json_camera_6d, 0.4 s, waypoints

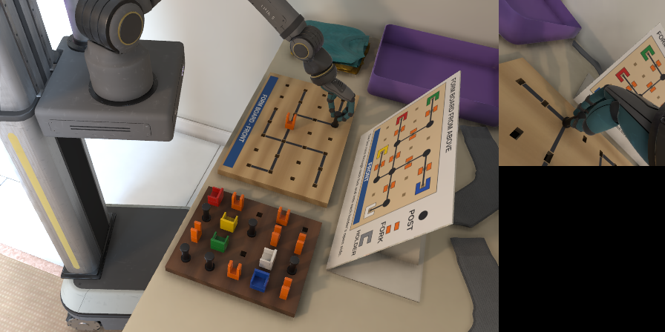R 229 -134 1132, -4 69 73, 92 30 -24, 6, tips 13 30 104, 18 48 106, 4 49 105. Base. Camera 1573, 6 -65 -76
{"arm": {"position": [0.229, -0.134, 1.132], "rotation": [0.383, -0.661, 0.645, 0.923, 0.304, -0.236], "gripper": 0.006, "thumb": [0.013, 0.030, 0.104], "index": [0.018, 0.048, 0.106], "middle": [0.004, 0.049, 0.105]}, "base": [0.000, 0.000, 0.000]}

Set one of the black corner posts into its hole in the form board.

{"arm": {"position": [0.229, -0.133, 1.132], "rotation": [0.378, -0.665, 0.645, 0.925, 0.303, -0.229], "gripper": 0.013, "thumb": [0.013, 0.026, 0.105], "index": [0.018, 0.052, 0.106], "middle": [0.003, 0.053, 0.105]}, "base": [0.000, 0.000, 0.000]}
